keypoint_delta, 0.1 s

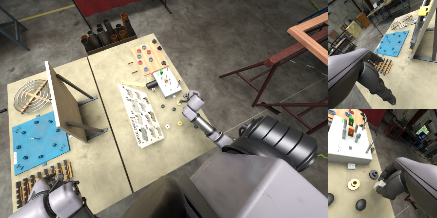R 189 761 328, 1 100 -1, 22 0 97, 13, tips 15 32 124, 22 60 125, 5 59 125, -12 43 56, -28 40 51. L -441 554 -147, 0 100 0, 99 0 -17, 96, tips 15 12 123, 26 -105 124, 5 -106 125, -16 -106 122, -40 -102 103. Base. Camera 842, 0 95 32, 100 0 0

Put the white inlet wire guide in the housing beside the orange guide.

R491494507504500512491500488t504531486i499483493m500483491r500500500l500500500 L500500500500501500500501500 B500500500
